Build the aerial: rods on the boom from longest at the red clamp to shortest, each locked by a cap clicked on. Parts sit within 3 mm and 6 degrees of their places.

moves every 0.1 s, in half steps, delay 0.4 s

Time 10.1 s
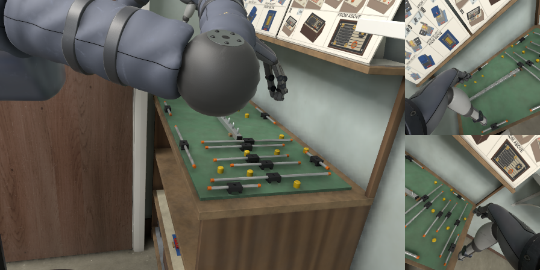C523 R532548424500600500597500524096t515488623i521606624m504606625r487607622l472604602e507522339 L499530527500600500403500476096t515512623i521394624m504394625r487393622l472396602e417531549

hold
B496500500
B484500500
B469500500
B456500500
B448500500
B443500501
B443500501
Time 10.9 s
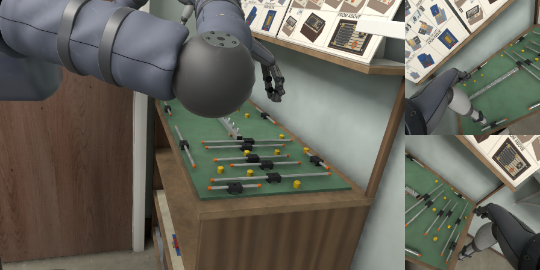C523 R527549423499600500597501524096t515488623i521606624m504606625r487607622l472604602e500522338 L494531526499600500403499476096t515512623i521394624m504394625r487393622l472396602e411531547

B448500501
B458500500
B470500500
B485500500
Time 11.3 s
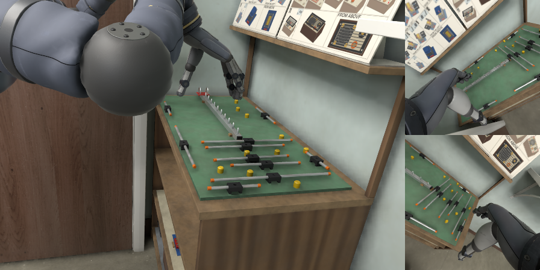C523 R502547416500600500597500525096t515488623i521606624m504606625r487607622l472604602e477522332 L469530520500600500403500475096t515512623i521394624m504394625r487393622l472396602e388531541

hold
hold
hold
hold
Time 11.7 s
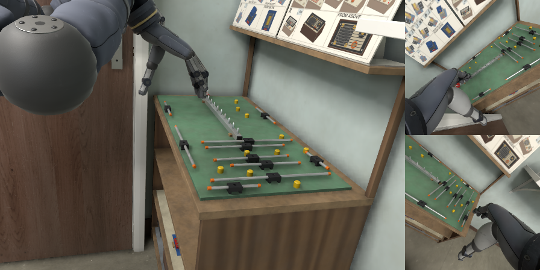C523 R488547413501600500597499525096t515488623i521606624m504606625r487607622l472604602e464522329 L454529516501600500403501475096t515512623i521394624m504394625r487393622l472396602e374531538

hold
hold
hold
L504524471496504502500
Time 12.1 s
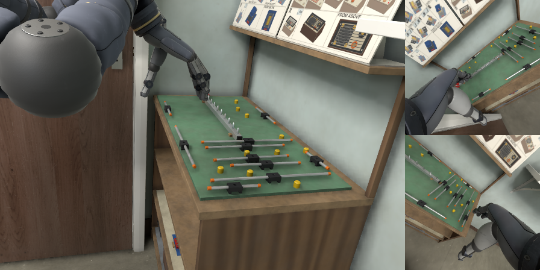C523 R489548413500600500597500525096t515488623i521606624m504606625r487607622l472604602e464522329 L456530517500600500403500475096t515512623i521394624m504394625r487393622l472396602e375531538

L503544441494508505500
L503552431494510505500
L503552431494510505500
L503552431492508504500
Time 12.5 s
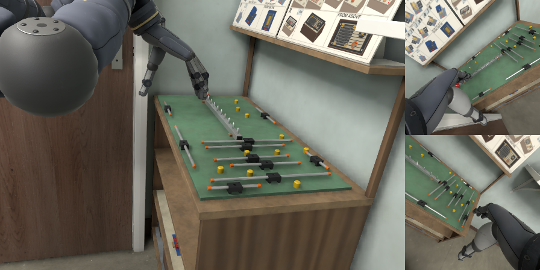C523 R489548413500600500597500525096t515488623i521606624m504606625r487607622l472604602e464522329 L456534512499600498403498477096t515512623i521394624m504394625r487393622l472396602e375532538

L504548436492508504500
L502530460495506504500
hold
hold
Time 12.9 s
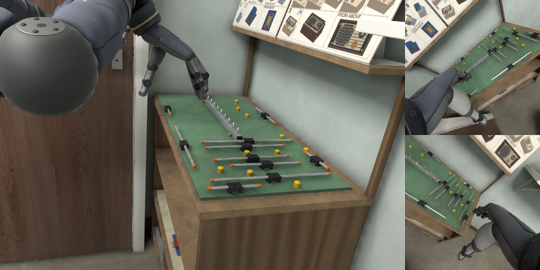C523 R489548413500600500597500525096t515488623i521606624m504606625r487607622l472604602e464522329 L457543499495600494402494483096t515512623i521394624m504394625r487393622l472396602e378538535

hold
hold
L500500500
L502506497499500502500
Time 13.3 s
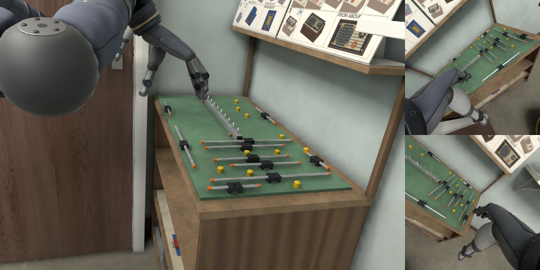C523 R489548413500600500597500525096t515488623i521606624m504606625r487607622l472604602e464522329 L457547494493599492401492486096t515512623i521394624m504394625r487393622l472396602e380541533

L504522491494502508500
L506546482488506513500
L505572469480508520500
L503598455473510527500
L498618444467512535500
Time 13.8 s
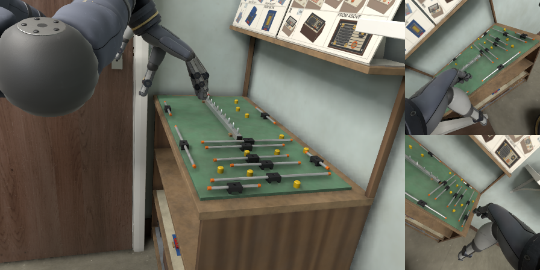C523 R489548413500600500597500525096t515488623i521606624m504606625r487607622l472604602e464522329 L457549493491599490401490487096t515512623i521394624m504394625r487393622l472396602e380542532

L489636430462512539500
L476650414457510543500
L458660398453508548500
L438664384452506549500e486574433
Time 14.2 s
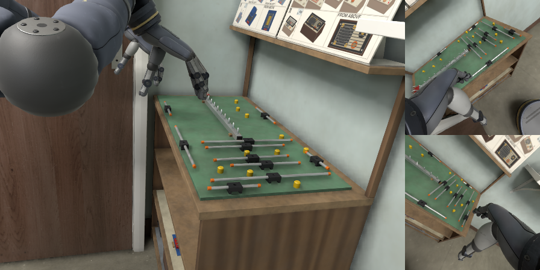C523 R489548413500600500597500525096t515488623i521606624m504606625r487607622l472604602e464522329 L457566485474593476404472496096t515512623i521394624m504394625r487393622l472396602e382551527

L419664370451502551500e478574428
L400658361453498552500e470572419
L382646356454494553500e462568413
L367630352458492551500e456560411
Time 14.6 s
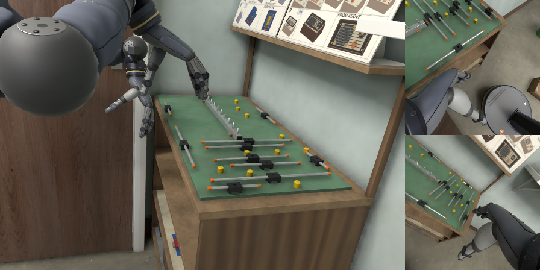C523 R489548413500600500597500525096t515488623i521606624m504606625r487607622l472604602e464521329 L449598464442566452420443518096t515512623i521394624m504394625r487393622l472396602e381566514

L358612351464490550500e451552408
L353592355468488548500e448544408
L352574364474488546500e447534413
L355556376481488540500e447524420
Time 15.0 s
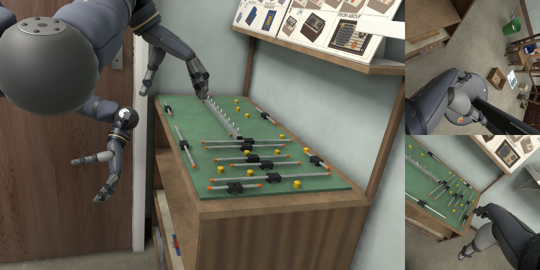C523 R489548413500600500597500525096t515488623i521606624m504606625r487607622l472604602e464522329 L425629433426517435447426541096t515512623i521394624m504394625r487393622l472396602e373581495

L366540388486490537500e451516425
L378526402491492533500e456510434
L396516418493494527500e464504444
L415508436495494521500e470502456
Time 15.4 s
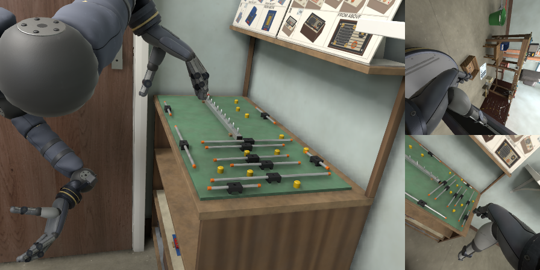C523 R489548413500600500597500525096t515488623i521606624m504606625r487607622l472604602e464522329 L389648399435472430473422556096t515512623i521394624m504394625r487393622l472396602e362589476

R500500500 L440504454497496515500
L461502472500498510500
L482502487
hold
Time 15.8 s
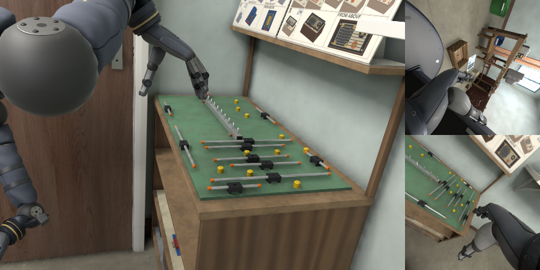C523 R489548413500600500597500525096t515488623i521606624m504606625r487607622l472604602e464522329 L368651382445455429486422560096t515512623i521394624m504394625r487393622l472396602e354590463

hold
hold
hold
B500500501
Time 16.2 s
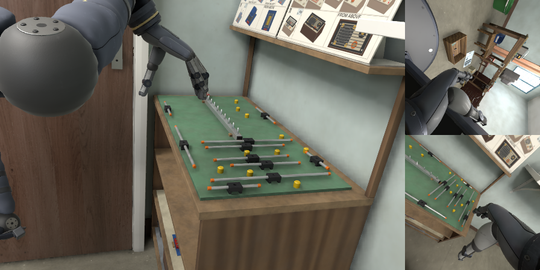C523 R489548413500600500597500525096t515488623i521606624m504606625r487607622l472604602e464522329 L361651376449452428489421561096t515512623i521394624m504394625r487393622l472396602e352590460

B500500506
B500500516
B500500527
B500500537
R499500504 B500500546
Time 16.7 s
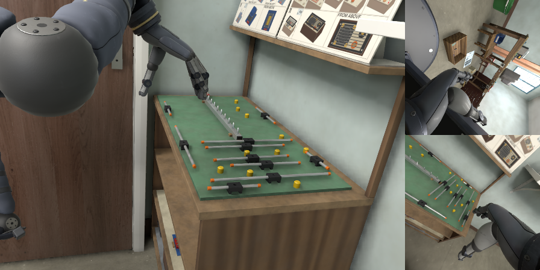C523 R489548414500600500597500525096t515488623i521606624m504606625r487607622l472604602e465522329 L362651376450452428489421560096t515512623i521394624m504394625r487393622l472396602e352590460

B500500555
B500500562
B500500568
B500500573
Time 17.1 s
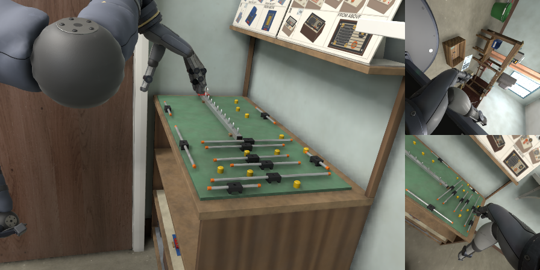C523 R486548431500600500593500537096t515488623i521606624m504606625r487607622l472604602e472522341 L365651377459452422482421559096t515512623i521394624m504394625r487393622l472396602e346590459

R499500502 B500500577
B500500579
B500500579
B500500579
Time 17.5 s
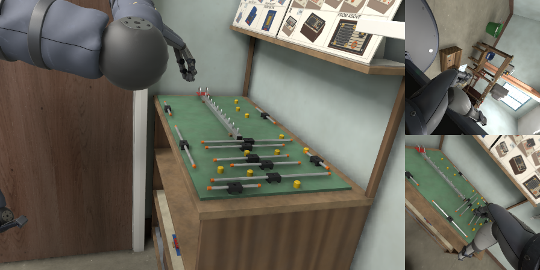C523 R477548458500600500583500556096t515488623i521606624m504606625r487607622l472604602e481522366 L370651380476452416470421553096t515512623i521394624m504394625r487393622l472396602e334590456

B500500577
B500500573
B500500568
B500500562
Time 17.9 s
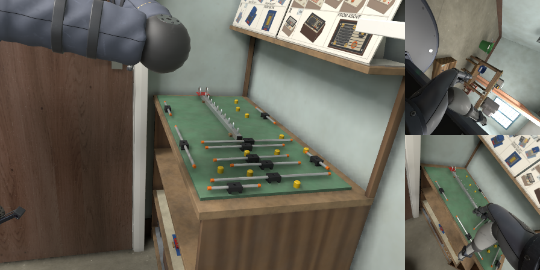C523 R460548486500600500567500574096t515488623i521606624m504606625r487607622l472604602e486522397 L374651384497452412458421545096t515512623i521394624m504394625r487393622l472396602e322590450

B500500555
B500500547
R501498498 B500500538
B500500527
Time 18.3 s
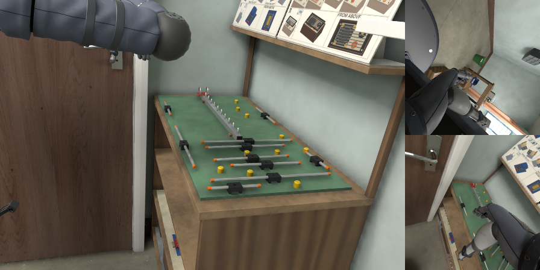C523 R441548505500600500551500586096t515488623i521606624m504606625r487607622l472604602e484522425 L377651388515452413450421535096t515512623i521394624m504394625r487393622l472396602e312590442

R502500497 B500500517
hold
B506500499
B516500494
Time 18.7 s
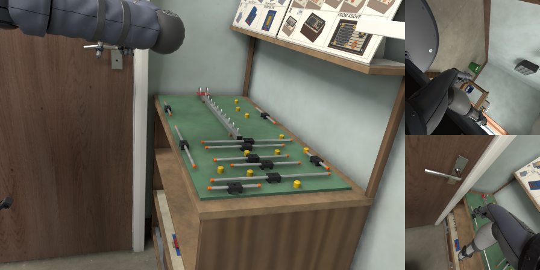C523 R430548513500600500542500591096t515488623i521606624m504606625r487607622l472604602e480521440 L378651391524452415446421530096t515512623i521394624m504394625r487393622l472396602e308590436

B527500490
R504504508 B537500486
B546499483
B554499480
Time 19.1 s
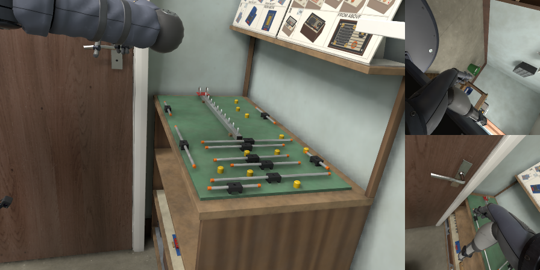C523 R431547515500600501542499591096t515488623i521606624m504606625r487607622l472604602e481522443 L380651393524452415446421529096t515512623i521394624m504394625r487393622l472396602e309590439

B560499480
R503502502 B564499479
B566499477
B566498477
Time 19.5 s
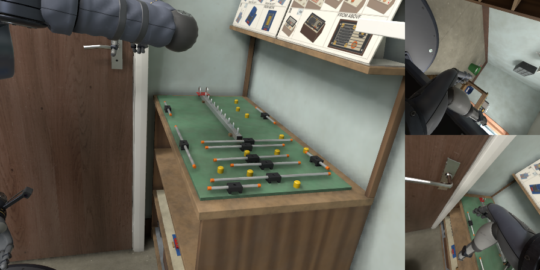C523 R445547529500600500546500589096t515488623i521606624m504606625r487607622l472604602e492521454 L388651409519452414448421532096t515512623i521394624m504394625r487393622l472396602e319590458

B565499478
B561499481
B555499482
B547499483
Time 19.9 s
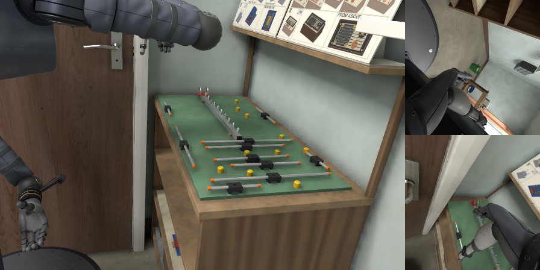C523 R469548550500600500553500585096t515488623i521606624m504606625r487607622l472604602e508521470 L402651436513452413451421536096t515512623i521394624m504394625r487393622l472396602e336590486

B539499487
B529499490
B518500495
B507500499
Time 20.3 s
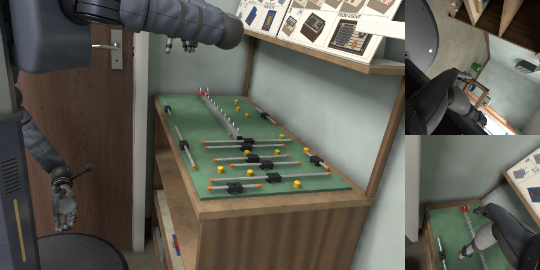C523 R487548565500600500557500582096t515488623i521606624m504606625r487607622l472604602e522521483 L414651454508452413453421539096t515512623i521394624m504394625r487393622l472396602e351590509

hold
R495496496
hold
hold
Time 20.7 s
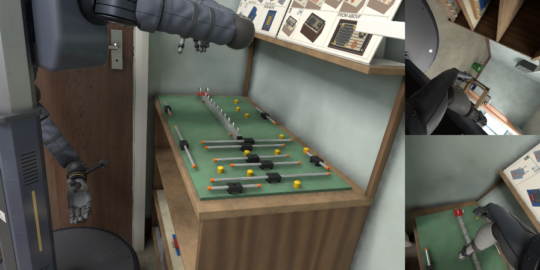C523 R493548569500600500559500581096t515488623i521606624m504606625r487607622l472604602e527521488 L418651459507452413453421540096t515512623i521394624m504394625r487393622l472396602e357590517

hold
hold
hold
Rm500499500
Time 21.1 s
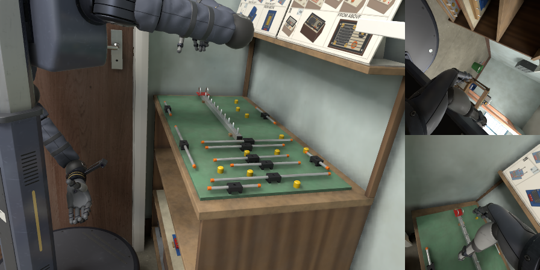C523 R492548569500600500559500581096t515488623i521606624m504606625r487607622l472604602e527521488 L418651459507452413453421540096t515512623i521394624m504394625r487393622l472396602e357590516

Ri498500500m500485500r500492501l500499501
Ri496500500m500453485r500462496l502480507
Ri495500500m501445465r502437471l505448498
Rm502459453r502447450l507438471
Ri498500500m502483465r502475452l505460452
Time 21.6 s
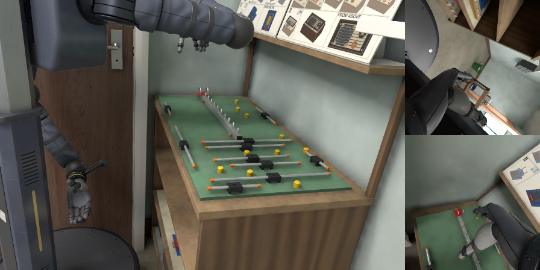C523 R492548569500600500559500581096t515488623i521606624m504602625r487605622l472604602e527521488 L418651459507452413453421540096t515512623i521394624m504394625r487393622l472396602e357590516

Rl502487464
Rm501499495l500500483
hold
Rm500500499r501500498l500501497
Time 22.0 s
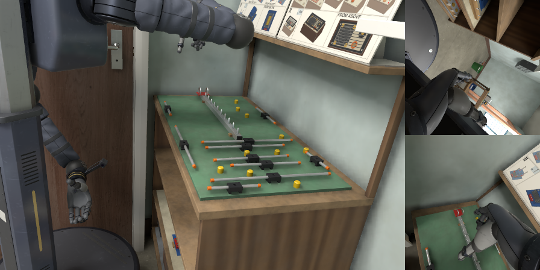C523 R492548569500600500559500581072t515488623i516604624m506545580r489540576l479538578e527521488 L418651459507452413453421540096t515512623i521394624m504394625r487393622l472396602e357590516

R498504499500500503500l501501499
R495508496500502510500r500500499l501501499
R490512493498504516500e503506490
R487516491499508522500e506504485
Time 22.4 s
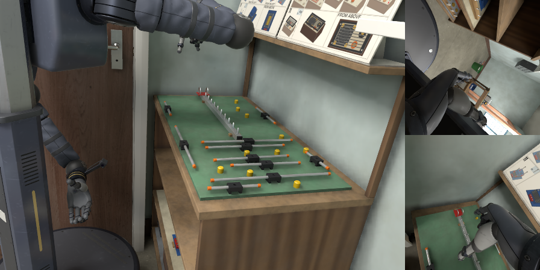C523 R492548569500600500559500581072t515488623i515606624m507544575r490540567l478538561e527521488 L418651459507452413453421540096t515512623i521394624m504394625r487393622l472396602e357590516

R482522487499510529500e508508479
R478524482497512538500e508514471
R477522481498516543500e508512469
R472520477497520549500e509512464
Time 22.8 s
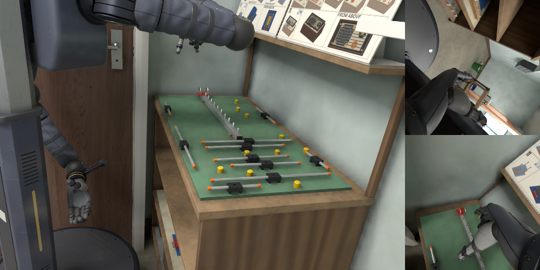C523 R490550567489599500561506579072t515488623i515606624m506544574r490540566l479539560e528523486 L418651459507452413453421540096t515512623i521394624m504394625r487393622l472396602e357590516

R469518475495522555500e508518459
R466512475493528561500e507516456
R465506473489534566500e509518447
R470496473486538571500e507514446
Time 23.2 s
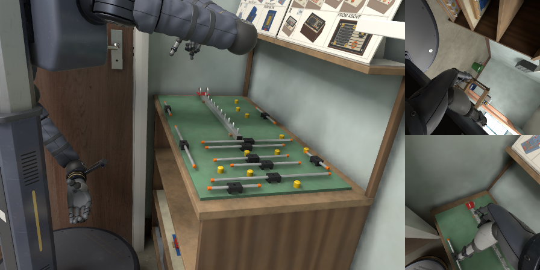C523 R484555564463593501564524573072t515488623i515606624m506544574r490540566l479539560e530526479 L418651459507452413453421540096t515512623i521394624m504394625r487393622l472396602e357590517

R473486476484544577500e505514442
R481476479479550581500e504512436
R491468481475552586500e502508432
R505460486471556588500e501504430
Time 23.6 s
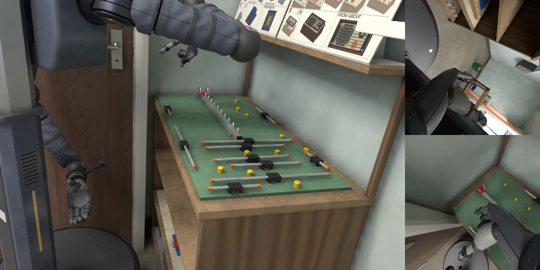C523 R474555558422561511557563552072t515488623i515606624m506544574r490540566l479539560e531529468 L418651459507452413453421540096t515512623i521394624m504394625r487393622l472396602e357590516

R520456490467560590500e498502432
R536454494462562594500e495498428
R555458495460564597500e494490427
R571464497457566600500
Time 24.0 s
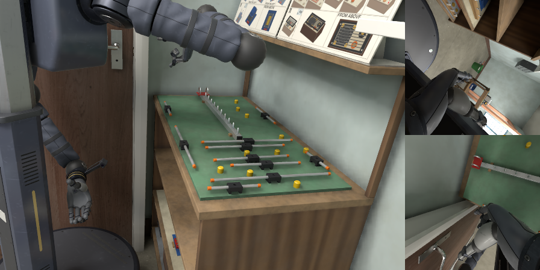C523 R472546555409509541520596521072t515488623i515606624m506544574r490540566l479539560e532531453 L418651459507452413453421540096t515512623i521394624m504394625r487393622l472396602e357590516

R587472496456566602500
R600482491456566602500
R609496485455568603500
R614508476455568603500
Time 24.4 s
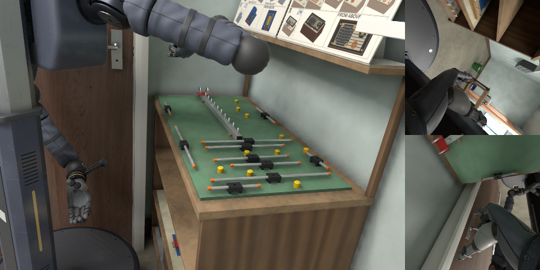C523 R482537556441475577462592500072t515488623i515606624m506544574r490540566l479539560e531529438 L418651459507452413453421540096t515512623i521394624m504394625r487393622l472396602e357590517

R615520467458568603500
R612532458463568602500
R606542448465570600500
R598546440467570597500
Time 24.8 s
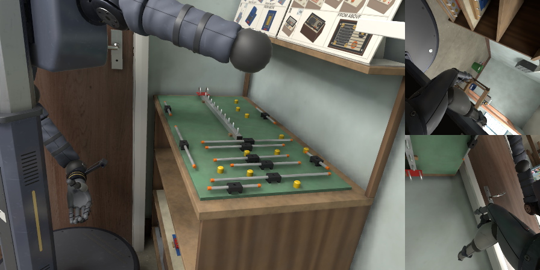C523 R511535553514490599407532516072t515488623i515606624m506544574r490540566l479539560e527523423 L418651459507452413453421540096t515512623i521394624m504394625r487393622l472396602e357590516

R586548432470570592500
R574550425474570587500
R562550421476570581500
R549548419478570575500
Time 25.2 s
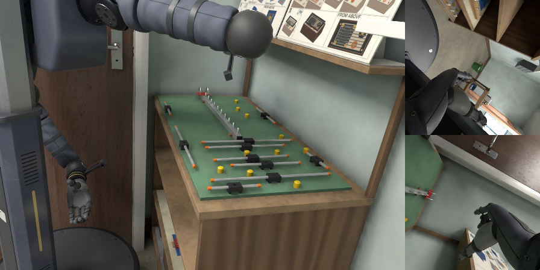C523 R536546541550542576426474562072t515488623i515606624m506544574r490540566l479539560e524513413 L418651459507452413453421540096t515512623i521394624m504394625r487393622l472396602e357590517

R536544420480570569500e484446484
R525538422482568563500e487446493
R513534423483564557500e486450492
R508528427485560548500e486456495
